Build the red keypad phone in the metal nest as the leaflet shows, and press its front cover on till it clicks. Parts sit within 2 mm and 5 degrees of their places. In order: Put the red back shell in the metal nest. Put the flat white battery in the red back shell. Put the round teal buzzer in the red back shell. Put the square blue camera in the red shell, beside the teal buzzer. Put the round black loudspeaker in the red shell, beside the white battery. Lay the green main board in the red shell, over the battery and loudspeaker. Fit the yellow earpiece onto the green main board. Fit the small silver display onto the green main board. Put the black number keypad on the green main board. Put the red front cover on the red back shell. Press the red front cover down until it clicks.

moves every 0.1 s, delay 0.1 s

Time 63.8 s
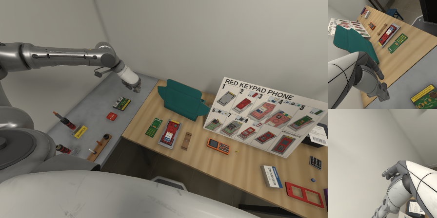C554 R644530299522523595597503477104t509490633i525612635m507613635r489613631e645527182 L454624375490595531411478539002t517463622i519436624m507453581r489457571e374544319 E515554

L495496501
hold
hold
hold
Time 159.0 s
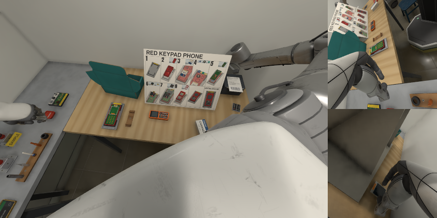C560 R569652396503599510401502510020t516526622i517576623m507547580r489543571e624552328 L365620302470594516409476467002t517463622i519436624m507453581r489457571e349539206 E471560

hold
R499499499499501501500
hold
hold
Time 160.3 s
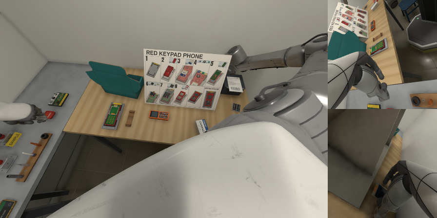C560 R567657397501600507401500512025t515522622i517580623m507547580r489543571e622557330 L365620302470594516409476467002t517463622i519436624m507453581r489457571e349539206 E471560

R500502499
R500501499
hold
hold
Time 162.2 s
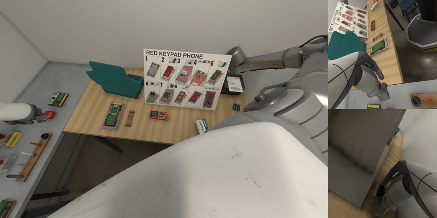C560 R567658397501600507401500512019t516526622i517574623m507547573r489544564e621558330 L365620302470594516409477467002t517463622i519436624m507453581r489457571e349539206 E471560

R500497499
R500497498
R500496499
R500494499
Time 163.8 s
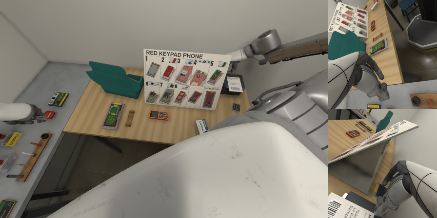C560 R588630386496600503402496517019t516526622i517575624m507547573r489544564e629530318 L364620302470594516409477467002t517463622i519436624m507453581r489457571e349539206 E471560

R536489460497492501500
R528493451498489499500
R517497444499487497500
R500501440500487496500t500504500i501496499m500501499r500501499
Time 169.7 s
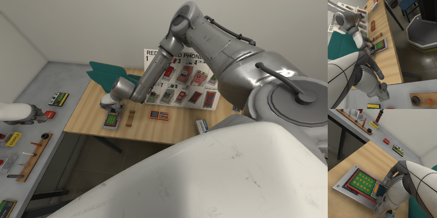C560 R429653334500600500401500515019t516526622i518574624m507548572r489545563e522554362 L365620302470594516409477467002t517463622i519436624m507453581r489457571e350539206 E471560

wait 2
Rt500502499i500498499
Rt500499500i500499500
Ri500501500
Rt500499500
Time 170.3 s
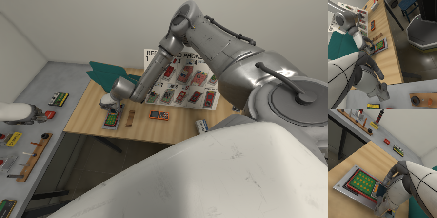C560 R429653334500600500401500515019t516526622i518574624m507548572r489545563e522554362 L365620302470594516409477467002t517463622i519436624m507453581r489457571e350539206 E471560

Rt500499500i500502500
Rt500498500i500502500
Ri500502500
hold
Rm500500503r500499502
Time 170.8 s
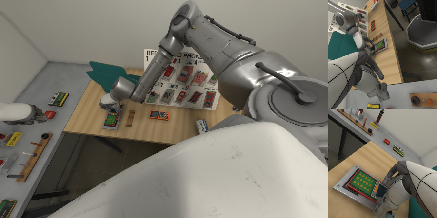C560 R429653334500600500401500515022t515524622i518577624m507548572r489545563e522554362 L365620302470594516409477467002t517463622i519436624m507453581r489457571e350539206 E471560

R501497500i499501500m500499505r500499505
R501495500m500500506r500499506
R501492499m500499505r500499505
R506487499501500501500t500499500i500502500
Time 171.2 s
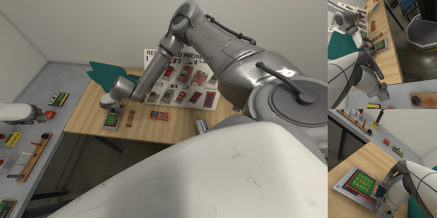C560 R429652334500600500401500515023t515523622i517578623m507547577r489544569e522553362 L365620302470594516409477467002t517463622i519436624m507453581r489457571e350539206 E471560

R513482499502499501500m500500502
R526479500504499502500i500501500r500500501
R540478499505499503500e539489508
R553479499505499504500e551493507
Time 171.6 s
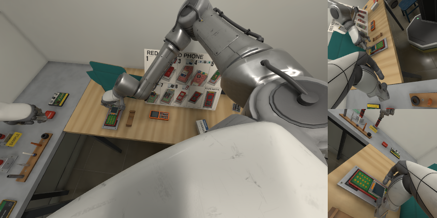C560 R436645334497600504401497513024t515523622i517579624m507547580r489543571e528549364 L365620302470594516409477467002t517463622i519436624m507453581r489457571e350539206 E471560

R562482500506499504500e563493505
R567486501507499504500e567497500
R568490501506498503500e570498495
R568490502506498503500e572495488
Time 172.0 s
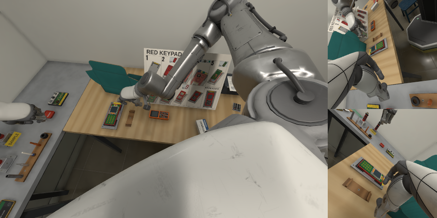C560 R460637335491599513401489511024t515522622i517579624m507547580r489544571e552547366 L365620302470594516409477467002t517463622i519436624m507453581r489457571e349540206 E471560

R569494502506499502500e574497482
R569493503506499502500e574490475
R569496502506499500500
R568493503506498499500
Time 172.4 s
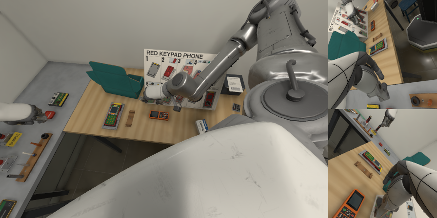C560 R488634337487597522402484508024t515522622i517579624m507547580r489544571e583545359 L365620302470594516409477467002t517463622i519436624m507453581r489457571e349539206 E471560

R567492503506498497500
R567490502505498494500
R566488501503498491500
R565486500501498490500
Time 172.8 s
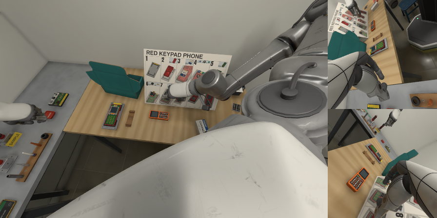C560 R515630339491595530401489504024t515522622i517579624m507547580r489544571e610535342 L365620302470594516409477467002t517463622i519436624m507453581r489457571e349539206 E471560

R565486499499497490500
R566488497497496491500
R566490497496496493500
R566493498495498495500
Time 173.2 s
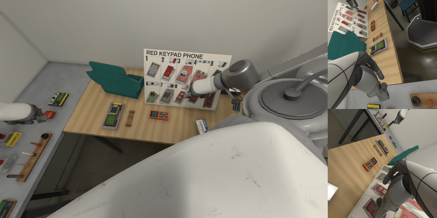C560 R542624339501596528400502499024t515522622i517579624m507547580r489544571e628520315 L365620303470594516409477467002t517463622i519436624m507453581r489457571e349539206 E471560

R566497498494500497500
R564501500494502499500e503480464
R564506502494505501500e505491469
R565512503493509504500e505500478
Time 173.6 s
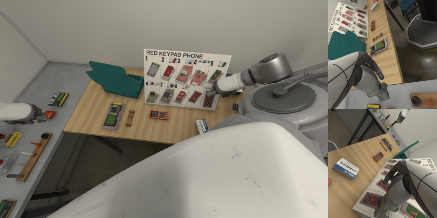C560 R568623339504598521400504500024t515522622i517579624m507547580r489544571e633508294 L365620303470594516409477467002t517463622i519436624m507453581r489457571e349539207 E471560

R564518504492513506500
R560525507491516506500e502508508
R555530508491516504500e497508526
R546533509492515502500e494509536
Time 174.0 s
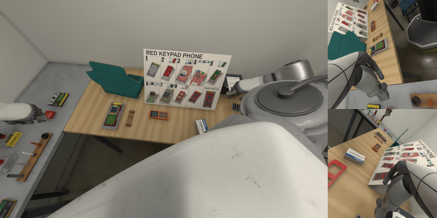C560 R593632341497600509402496518024t515522622i517579624m507547580r489544571e635510289 L364620303470594516409477467002t517463622i519436624m507453581r489457571e348540207 E471560

R535533507494512500500e493512538
R523529505496508498500e494512532
R514524502497505496500
R506515501
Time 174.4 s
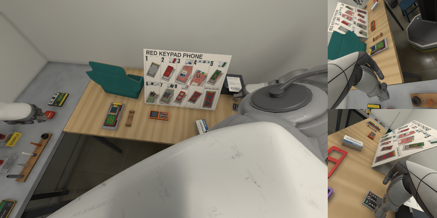C560 R607644344497600501406497533024t515522622i517579624m507547580r489544571e632514303 L364620303470594516409476467002t517463622i519436624m507453581r489457571e349540206 E471560

R502506500
hold
R499500498500500499500
hold
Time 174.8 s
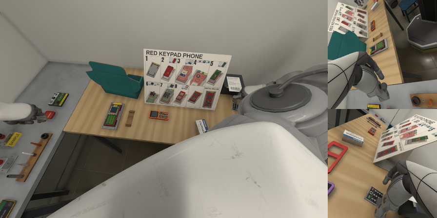C560 R608647344500600500406500534024t515522622i517579624m507547580r489544571e631517307 L364620303470594516409476467002t517463622i519436624m507453581r489457571e349540206 E471560

R499499499
R499501499
R499505499
R499509498
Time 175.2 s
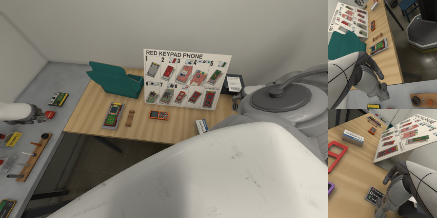C560 R608648344500600500406500535024t515522622i517579624m507547580r489544571e631517307 L364620303470594516409477467002t517463622i519436624m507453581r489457571e349540207 E471560

R499512499
R499513499
R500513498
R500511498
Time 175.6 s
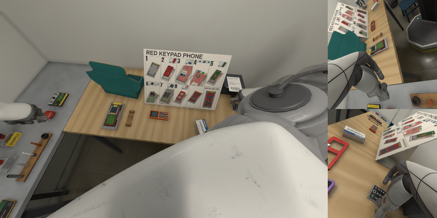C560 R607653344500600500406500535024t515522622i517579624m507547580r489544571e630520311 L364620303470594516409477467002t517463622i519436624m507453581r489457571e349540206 E471560

R500509498
R499506499
R500503499
R500501499
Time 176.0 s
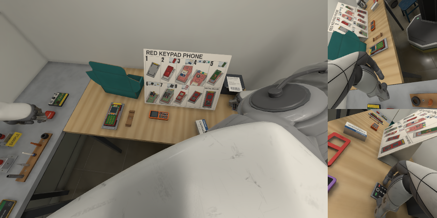C560 R607657344500600500406500535024t515522622i517579624m507547580r489544571e629523315 L364620303470594516409476467002t517463622i519436624m507453581r489457571e349540206 E471560

hold
hold
Rt500502500i500498500
Rt501505500i501495500
Rt501505500
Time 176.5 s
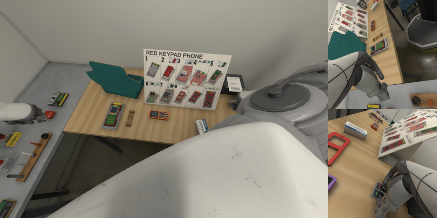C560 R607657344500600500406500534023t515523622i517578624m507547580r489544571e629523315 L364620303470594516409476467002t517463622i519436624m507453581r489457571e349540206 E471560

Rt501505500i501495500
Rt501505500i500495500
Rt500503499i500497499
Rt500504499i500496499m500500497r500500497
hold
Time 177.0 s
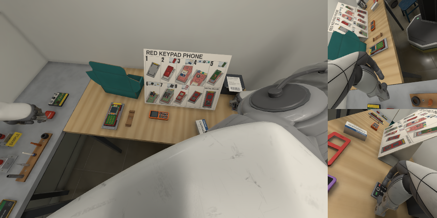C560 R607657344500600500406500534017t516527623i517574624m507547580r489544571e629523315 L364620303470594516409477467002t517463622i519436624m507453581r489457571e349540206 E471560

Rt501505499i501495499m500500496r500500497
Rm500500497r500500497
hold
Rm500500497r500500497
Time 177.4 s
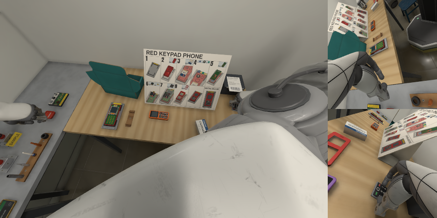C560 R607657344500600500406500534017t516527623i518574624m507547575r489544567e629523315 L364620303470594516409477467002t517463622i519436624m507453581r489457571e349540206 E471560

hold
Rm500500497r500501498
R499500498
hold
hold
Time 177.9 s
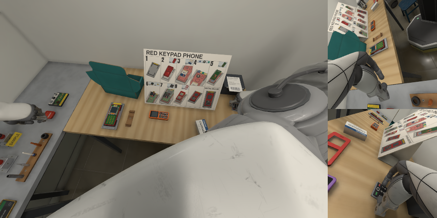C560 R607657344500600500406500535017t516527623i518574624m507547572r489544564e629523315 L364620303470594516409477467002t517463622i519436624m507453581r489457571e349540206 E471560

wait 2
R500499499
R500498499
hold
R499497499
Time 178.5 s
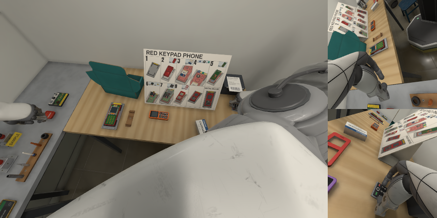C560 R607657343500600500406500535017t516527623i518574624m507547571r489545564e629523315 L364620303470594516409476467002t517463622i519436624m507453581r489457571e349540206 E471560

R499496499
R500494499
R499493499
R493488497501499500500
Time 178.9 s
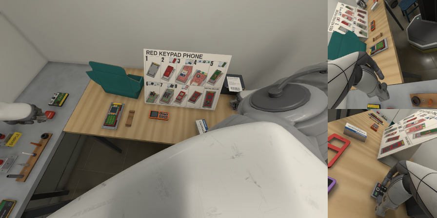C560 R607655343500600500406500535017t516527623i518574624m507547571r489545564e630522314 L364620303470594516409476467002t517463622i519436624m507453581r489457571e349540206 E471560

R485483494502496500500
R475478488502490500500e501484487
R465476482501484501500
R458477475500477501500
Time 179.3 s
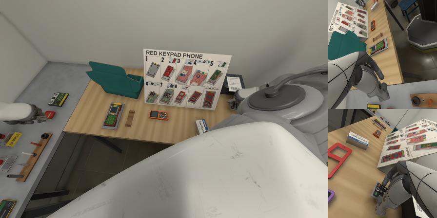C560 R599648340500600502403500525017t516527623i518574624m507547571r489545564e631517309 L364620303470594516409476467002t517463622i519436624m507453581r489457571e349540206 E471560

R453479474501473501500
R451482473500470501500
R450484473499469501500
R450485475498469501500
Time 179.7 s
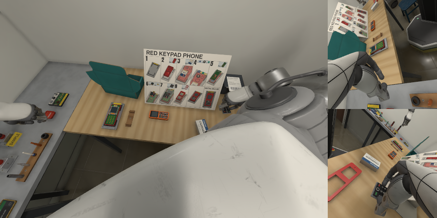C560 R580640330499600503401500486017t516527623i518574624m507547571r489545564e630513307 L364620303470594516409476467002t517463622i519436624m507453581r489457571e349540207 E471560

R450486478498469501500
R451485481498468501500
R450485485498468501500
R448483490498469500500
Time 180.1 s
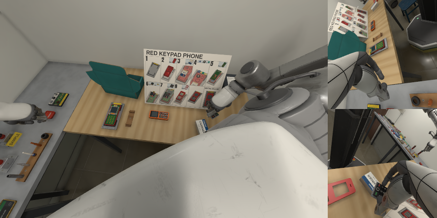C560 R559634321498600501417499444017t516527623i518574624m507547571r489545564e629517313 L364620303470594516409476467002t517463622i519436624m507453581r489457571e349540207 E471560

R446482496499469500500
R445481501499470499500e471542552
R444480504499470499500e458540558
R442479506500470499500
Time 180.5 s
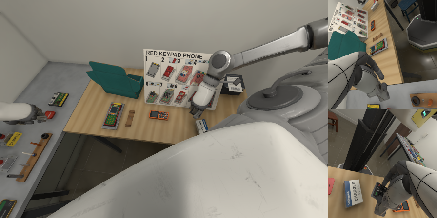C560 R537627320498600500448499414017t516527623i518574624m507547571r489545564e622533329 L364620303470594516409476467002t517463622i519436624m507453581r489457571e349540206 E471560

R438479507500470500500
R436480505500470500500
R436482502501470500500
R436485497502471500500
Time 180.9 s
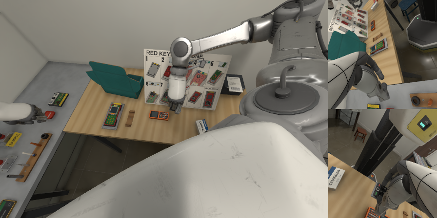C560 R511618322499600499490499401017t516527623i518574624m507547571r489545564e596547352 L365620302470594516409476467002t517463622i519436624m507453581r489457571e349539206 E471560

R435489493502471500500
R435495489502470500500e401507520
R435500486502470500500
R436507486502470501500
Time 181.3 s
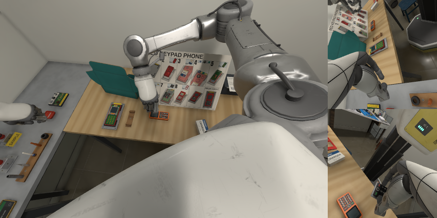C560 R484615320499600501532501405017t516527623i518574624m507547571r489545564e557552365 L365620302470594516409476467002t517463622i519436624m507453581r489457571e349539206 E471560

R438514489502470501500e409504489
R441522494501470501500e414504481
R444528500501469501500
R447535506500469501500
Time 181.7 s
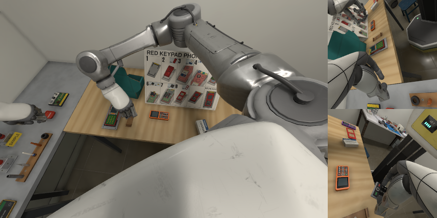C560 R459622316499600501569501428017t516527623i518574624m507547571r489545564e519554361 L365620302470594516409477467002t517463622i519436624m507453581r489457571e350539206 E471560

R451539510500470501500
R457541513500472501500
R462539514500474501500
R469535512500477501500
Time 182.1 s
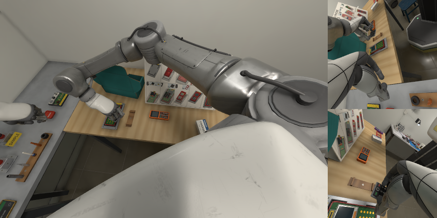C560 R438638320500600499593500463017t516527623i518574624m507547571r489545564e492560347 L365620302470594516409477467002t517463622i519436624m507453581r489457571e350539206 E471560

R476530509501482501500
R484523506502487501500
R490516503502491501500
R496508501501495501500
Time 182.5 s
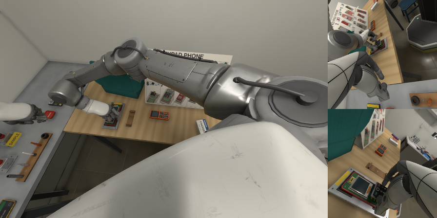C560 R428649323501600499599499486017t516527623i518574624m507547571r489545564e479566333 L365620302470594516409477467002t517463622i519436624m507453581r489457571e350539206 E471560

hold
hold
R502500500
hold
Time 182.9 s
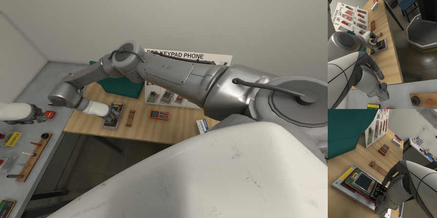C560 R427651323500600500599500489017t516527623i518574624m507547571r489545564e477567331 L365620302470594516409477467002t517463622i519436624m507453581r489457571e350539206 E471560

R502500499503501500500
R503499499506501499500
R503499499506501499500
R502500499504500499500
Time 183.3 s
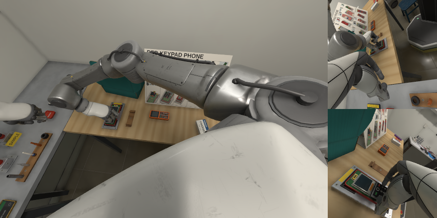C560 R428651323501600505599500488017t516527623i518574624m507547571r489545564e476566330 L365620302470594516409477467002t517463622i519436624m507453581r489457571e350539206 E471560

R502501499
R502502499
R502502500
R502501500
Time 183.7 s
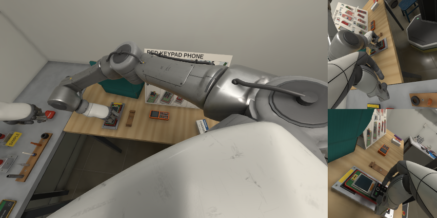C560 R428652323502600507599499488017t516527623i518574624m507547571r489545564e476567329 L365620302470594516409477467002t517463622i519436624m507453581r489457571e350539206 E471560

R502501499
hold
hold
hold
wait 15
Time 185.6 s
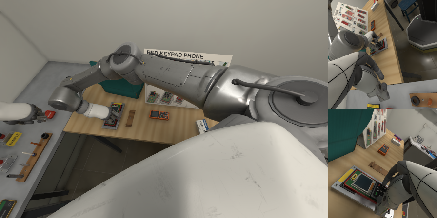C560 R428652323502600507599499488017t516527623i518574624m507547571r489545564e476567329 L365620302470594516409477467002t517463622i519436624m507453581r489457571e350539206 E471560

hold
hold
hold
hold
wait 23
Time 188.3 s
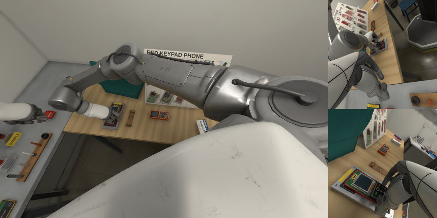C560 R428652323502600507599499488017t516527623i518574624m507547571r489545564e476567329 L365620302470594516409477467002t517463622i519436624m507453581r489457571e350539206 E471560

R501499500
hold
hold
hold
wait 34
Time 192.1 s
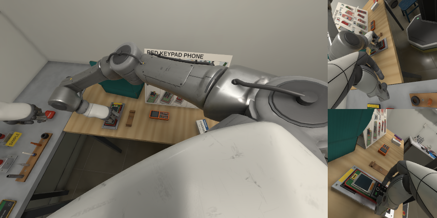C560 R428652323502600507599499488017t516527623i518574624m507547571r489545564e476567329 L365620302470594516409477467002t517463622i519436624m507453581r489457571e350539206 E471560

hold
hold
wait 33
R502499499t500504499i500496498
Rt500501500i500499500
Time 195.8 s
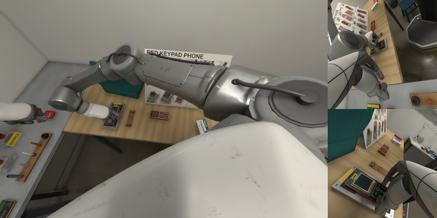C560 R428652323502600507599499488017t516527623i518574624m507547571r489545564e476567329 L365620302470594516409477467002t517463622i519436624m507453581r489457571e350539206 E471560

Rt500499500i500501500
hold
Rt500498500i500502500
Rt500498500i500503500m500500502r500500502
Ri500502500m500500505r500499504
Rm500500506r500499505
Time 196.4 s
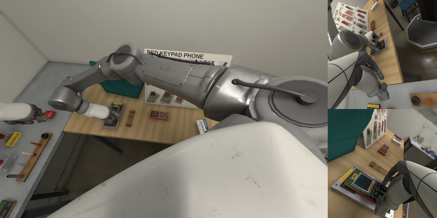C560 R428652323502600507599499488020t516526623i518576624m507547572r489545564e476567329 L365620302470594516409477467002t517463622i519436624m507453581r489457571e350539206 E471560

Rm500500506r500499505
R501498499
R501496499r500500502
R502493499m500500501
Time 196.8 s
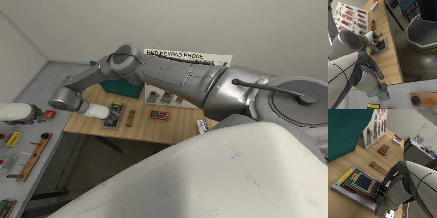C560 R428652323502600507599499488021t515525623i518577624m507547579r489543570e476567329 L365620302470594516409477467002t517463622i519436624m507453581r489457571e350539206 E471560

R503490500500501500500t500499500i499501500m500500501
R508486503500504502500t499496499i499504499
R516482505499508504500t499492501i499508501
R530478506502512506500t498491504i499509504
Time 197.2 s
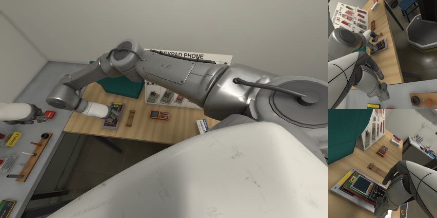C560 R429648324501600507599500486023t515524623i517578624m507547580r489543571e477564332 L365620302470594516409477467002t517463622i519436624m507453581r489457571e350539206 E471560

R541476503505515506500t499494504
R551477500507517505500
R557479496507518505500t500499501
R561482493507517504500
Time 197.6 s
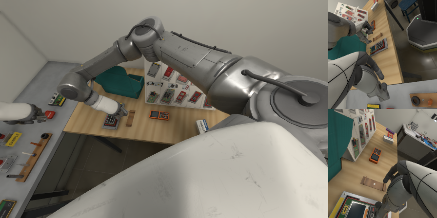C560 R443639325494599514594510467035t514515626i516587628m507547580r489543571e494557349 L365620302470594516409477467002t517463622i519436624m507453581r489457571e350539206 E471560

R563486492506516504500
R564490490505514504500
R564492488503513504500
R564495487501512503500
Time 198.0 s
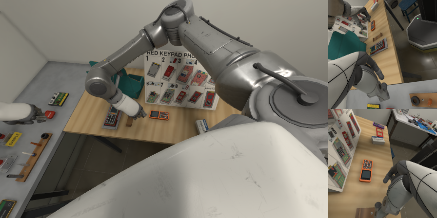C560 R468633323491596526583522449036t513515627i516587628m507547580r489543571e516551361 L365620302470594516409477467002t517463622i519436624m507453581r489457571e350539206 E471560

R564497487499511503500
R564498488498511503500
R564499488497512503500
R565500489495513502500
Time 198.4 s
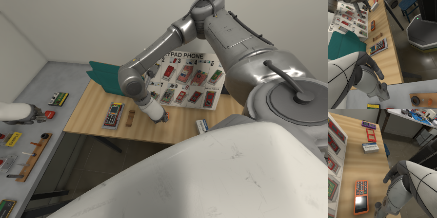C560 R494631318489595528572527436036t513515627i516587628m507547580r489543571e540549366 L365620302470594516409477467002t517463622i519436624m507453581r489457571e350539206 E471560

R565500490494514501500
R565500492494515501500
R564501493493516501500e583484476
R563501494492518500500
